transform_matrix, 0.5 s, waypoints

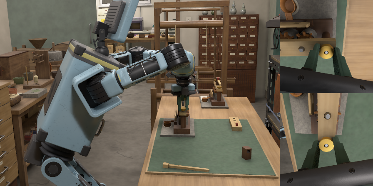R 504 -78 156, 0 -1 -100, 99 -12 0, 28. L 583 116 156, 1 0 -100, 60 80 1, 28. Base. Camera -154 -1716 671, 25 94 -24, 96 -26 -3
right matrix: 0.119 0.993 -0.003 0.504 0.993 -0.119 -0.013 -0.078 -0.013 -0.002 -1.000 0.156; gripper: 0.028
left matrix: -0.802 0.597 0.009 0.583 0.597 0.802 0.002 0.116 -0.006 0.007 -1.000 0.156; gripper: 0.028
base: 0.000 0.000 0.000

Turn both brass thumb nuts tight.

right matrix: 0.087 0.996 -0.003 0.504 0.996 -0.087 -0.011 -0.079 -0.012 -0.002 -1.000 0.157; gripper: 0.038
left matrix: -0.826 0.563 0.016 0.585 0.563 0.827 0.006 0.117 -0.010 0.014 -1.000 0.155; gripper: 0.038
